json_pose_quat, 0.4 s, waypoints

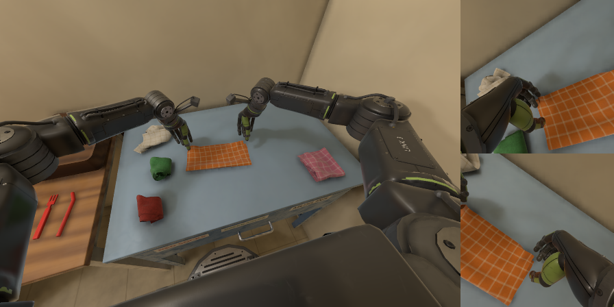R 549 -200 881, -34 14 -93, 94 0 -35, 33, tips 8 17 124, 21 74 126, 4 57 125, -12 65 121, -28 67 109. L 563 29 881, -34 -17 -92, -94 -1 35, 35, tips 9 -17 124, 21 -78 127, 4 -57 125, -13 -65 122, -27 -67 110. Base. Head -15 52. Camera 97 -21 1375, 59 -16 -79, -26 -97 0
{"right": {"position": [0.549, -0.200, 0.881], "rotation": [0.173, -0.701, -0.687, 0.075], "gripper": 0.033, "thumb": [0.008, 0.017, 0.124], "index": [0.021, 0.074, 0.126], "middle": [0.004, 0.057, 0.125], "ring": [-0.012, 0.065, 0.121], "little": [-0.028, 0.067, 0.109]}, "left": {"position": [0.563, 0.029, 0.881], "rotation": [0.183, 0.706, -0.681, -0.067], "gripper": 0.035, "thumb": [0.009, -0.017, 0.124], "index": [0.021, -0.078, 0.127], "middle": [0.004, -0.057, 0.125], "ring": [-0.013, -0.065, 0.122], "little": [-0.027, -0.067, 0.110]}, "base": [0.000, 0.000, 0.000], "head": [-0.263, 0.909]}

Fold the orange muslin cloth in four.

{"right": {"position": [0.549, -0.200, 0.883], "rotation": [0.171, -0.694, -0.695, 0.076], "gripper": 0.045, "thumb": [0.015, 0.015, 0.125], "index": [0.021, 0.078, 0.126], "middle": [0.004, 0.074, 0.125], "ring": [-0.012, 0.077, 0.121], "little": [-0.028, 0.081, 0.109]}, "left": {"position": [0.563, 0.031, 0.883], "rotation": [0.189, 0.705, -0.681, -0.069], "gripper": 0.037, "thumb": [0.015, -0.020, 0.124], "index": [0.021, -0.073, 0.125], "middle": [0.004, -0.072, 0.125], "ring": [-0.013, -0.074, 0.122], "little": [-0.027, -0.075, 0.110]}, "base": [0.000, 0.000, -0.001], "head": [-0.265, 0.909]}
